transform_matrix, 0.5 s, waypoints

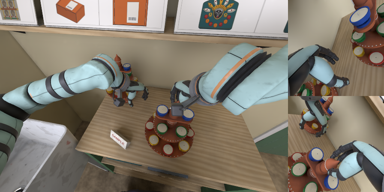R 404 -85 1021, 0 1 -100, 98 18 0, 20, tips 10 23 104, 22 56 105, 3 55 104. L 479 48 944, 0 0 -100, -64 77 0, 49, tips 13 -8 104, 18 -70 105, 4 -70 105. Base. Camera 190 4 1291, 67 5 -74, 6 -100 -1
right matrix: -0.179 0.984 0.004 0.404 0.984 0.179 0.006 -0.085 0.005 0.005 -1.000 1.021; gripper: 0.020; thumb: 0.010 0.023 0.104; index: 0.022 0.056 0.105; middle: 0.003 0.055 0.104
left matrix: -0.766 -0.642 0.001 0.479 -0.642 0.766 0.002 0.048 -0.002 0.001 -1.000 0.944; gripper: 0.049; thumb: 0.013 -0.008 0.104; index: 0.018 -0.070 0.105; middle: 0.004 -0.070 0.105
base: 0.000 0.000 0.000

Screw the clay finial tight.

right matrix: 0.078 0.997 0.002 0.404 0.997 -0.078 -0.001 -0.085 0.000 0.002 -1.000 1.015; gripper: 0.006; thumb: 0.027 0.057 0.088; index: 0.017 0.031 0.094; middle: 0.004 0.047 0.100
left matrix: -0.766 -0.642 0.000 0.480 -0.642 0.766 0.002 0.049 -0.001 0.002 -1.000 0.944; thumb: 0.013 -0.009 0.104
base: 0.001 0.001 0.001
